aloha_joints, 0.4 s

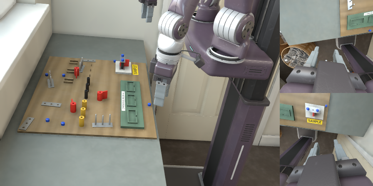R joints 38 13 18 124 1 25 -58, 288 -367 253, 0 1 -100, 33 -94 -1, 50. L joints 38 7 28 119 0 26 -58, 291 368 255, 0 0 -100, -34 -94 0, 50. Torso joints 814. Base. Camera 448 1184 759, -9 -85 -52, -99 5 11
[0.665, 0.126, 0.483, 2.070, 0.006, 0.460, -1.016, 0.53, 0.666, 0.228, 0.321, 2.172, 0.009, 0.428, -1.010, 0.53, 0.814, 0.000, 0.000, 0.000]

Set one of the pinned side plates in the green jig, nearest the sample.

[0.662, 0.114, 0.474, 2.072, 0.006, 0.478, -1.013, 0.53, 0.664, 0.217, 0.315, 2.174, 0.009, 0.443, -1.008, 0.53, 0.775, 0.000, 0.000, 0.000]
